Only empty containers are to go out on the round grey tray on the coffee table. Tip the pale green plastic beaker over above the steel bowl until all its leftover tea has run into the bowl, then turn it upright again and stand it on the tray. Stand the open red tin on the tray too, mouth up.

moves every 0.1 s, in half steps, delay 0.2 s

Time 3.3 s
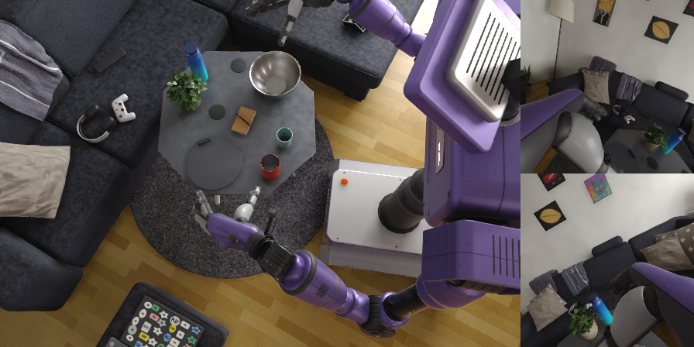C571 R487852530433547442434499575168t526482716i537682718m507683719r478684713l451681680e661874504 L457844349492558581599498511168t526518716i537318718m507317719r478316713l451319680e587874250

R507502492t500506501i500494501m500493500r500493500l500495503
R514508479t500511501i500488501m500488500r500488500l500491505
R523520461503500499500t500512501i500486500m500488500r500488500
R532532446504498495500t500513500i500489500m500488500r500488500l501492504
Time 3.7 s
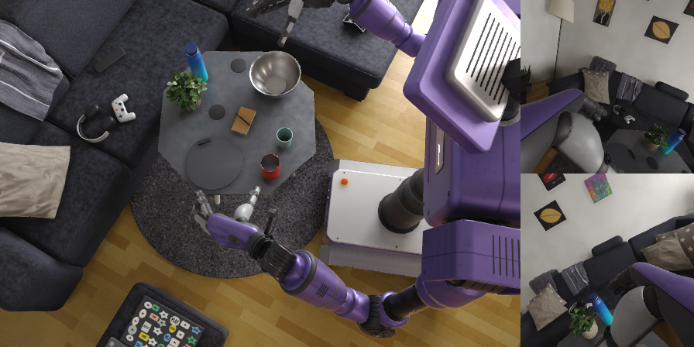C571 R489853528434547442434499575161t526488717i537675720m507676719r478676713l451676683e662874502 L457844349492558581599498511168t526518716i537318718m507317719r478316713l451319680e587874250

R540540431504496495500t500512500i500488500m500488500r500488500l501491504
R543544422505496493500t500512500i500487500m500488500r500488500l501491504
R545548416505494491500t500512500i500489500m500488500r500488500l500491504
R545548416505494491500t500505500i500501500m500496500r500493500l500491503
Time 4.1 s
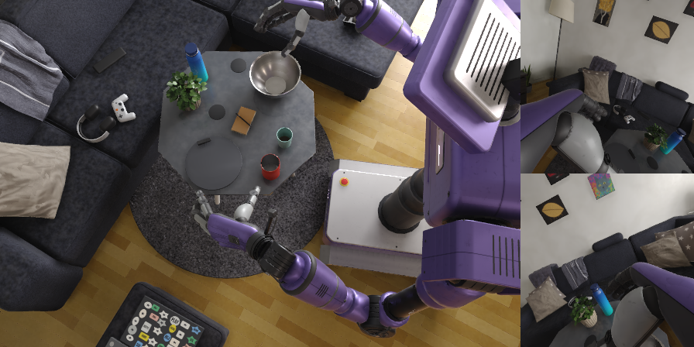C571 R497861514436552444433498574128t526504718i537657719m507660719r478660713l452664688e672876491 L457844349492558581599498511168t526518716i537318718m507317719r478316713l451319680e586874250

R545550416505492491500t500508500i500497500m500498500r500494500l500492502 L502498501
R545550416508492490500t500502500i500496500m500497500l500498500e552486498
R545548416506490489500t500504500i500495500m500495500r500497500l499502499e553484506
R547548417506490489500i500497500m500495500r500498500e548482509
